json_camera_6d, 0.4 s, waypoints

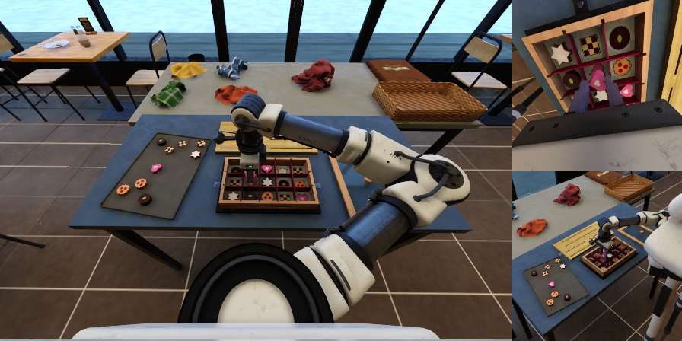R -16 12 580, 0 62 79, 1 -79 62, 30. Base. Head 0 52. Camera 510, 0 -62 -78
{"arm": {"position": [-0.016, 0.012, 0.580], "rotation": [-1.000, -0.010, 0.003, 0.010, -0.785, 0.619], "gripper": 0.030}, "base": [0.000, 0.000, 0.000], "head": [0.000, 0.900]}

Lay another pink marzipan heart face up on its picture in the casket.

{"arm": {"position": [-0.015, 0.028, 0.601], "rotation": [-1.000, -0.010, 0.003, 0.010, -0.785, 0.620], "gripper": 0.028}, "base": [0.000, 0.000, 0.000], "head": [0.000, 0.900]}
